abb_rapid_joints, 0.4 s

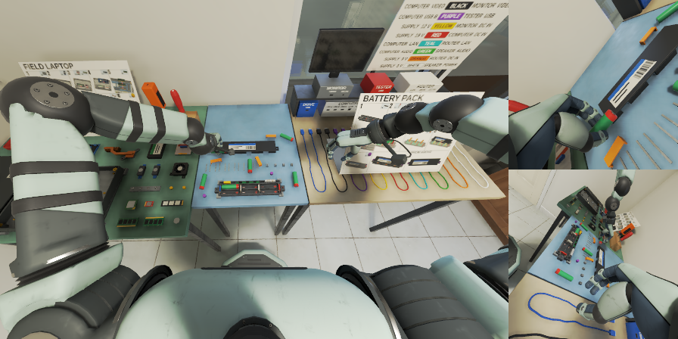R joints 149 60 26 109 34 -37 -104, 445 -270 164, -1 1 -100, 35 94 0, 24, tips 12 21 105, 20 58 105, 5 57 105, -8 34 55. L joints 119 21 38 106 38 24 -10, 558 145 56, 6 0 -100, -100 -3 -6, 14, tips 13 -26 104, 20 -52 105, 5 -52 105, -9 -35 48. Torso joints 689. Base. Head 0 58. Camera 123 -1 608, 53 0 -85, 0 -100 0
T_ROB_R: MoveAbsJ [149.2,60.2,25.6,108.9,34.2,-36.9,-103.6], vmax, fine, tool0;
T_ROB_R: g_MoveTo 24.4;
T_ROB_R: Set_thumb [12.2,20.7,104.5];
T_ROB_R: Set_index [20.1,57.7,105.4];
T_ROB_R: Set_middle [5.1,57.5,105.2];
T_ROB_R: Set_ring [-8.1,34.1,55.1];
T_ROB_L: MoveAbsJ [119.1,20.8,38.4,106.3,38.2,24.2,-9.5], vmax, fine, tool0;
T_ROB_L: g_MoveTo 13.6;
T_ROB_L: Set_thumb [12.5,-25.6,104.2];
T_ROB_L: Set_index [19.8,-51.8,105.3];
T_ROB_L: Set_middle [5.2,-51.9,105.2];
T_ROB_L: Set_ring [-8.5,-35.0,47.9];
Set_torso [689.2];
Set_base [0.0,0.0,0.0];
Set_head [-0.1,58.1];

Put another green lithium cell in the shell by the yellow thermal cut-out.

T_ROB_R: MoveAbsJ [148.9,60.2,25.6,108.9,34.1,-36.8,-103.7], vmax, fine, tool0;
T_ROB_R: Set_thumb [12.1,20.6,104.5];
T_ROB_R: Set_index [20.3,57.1,105.3];
T_ROB_R: Set_middle [5.1,57.0,105.0];
T_ROB_R: Set_ring [-8.1,34.0,55.1];
T_ROB_L: MoveAbsJ [121.3,9.3,43.4,130.9,59.1,39.2,27.3], vmax, fine, tool0;
T_ROB_L: g_MoveTo 0.3;
T_ROB_L: Set_thumb [12.5,-34.6,101.1];
T_ROB_L: Set_index [19.0,-46.4,103.6];
T_ROB_L: Set_middle [4.9,-47.0,103.2];
T_ROB_L: Set_ring [-8.5,-36.0,46.9];
Set_torso [690.5];
